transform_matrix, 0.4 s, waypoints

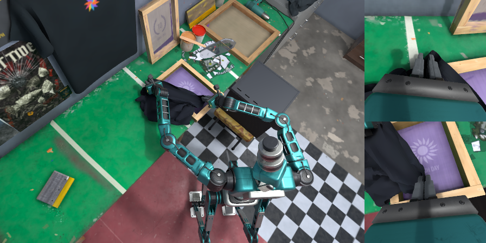R 567 207 80, 53 45 -72, 64 -77 0, 6. L 701 552 35, 72 36 -59, 45 -89 -1, 14. Camera -128 555 1319, 39 -15 -91, -5 -99 14
right matrix: 0.554 0.640 0.533 0.567 0.459 -0.769 0.445 0.207 0.695 -0.002 -0.719 0.080; gripper: 0.006
left matrix: 0.530 0.446 0.721 0.701 0.257 -0.895 0.364 0.552 0.808 -0.008 -0.589 0.035; gripper: 0.014

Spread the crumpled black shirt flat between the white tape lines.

right matrix: 0.551 0.640 0.535 0.566 0.462 -0.768 0.443 0.207 0.695 0.003 -0.719 0.081; gripper: 0.005
left matrix: 0.528 0.447 0.722 0.701 0.257 -0.895 0.365 0.552 0.809 -0.007 -0.587 0.034; gripper: 0.036
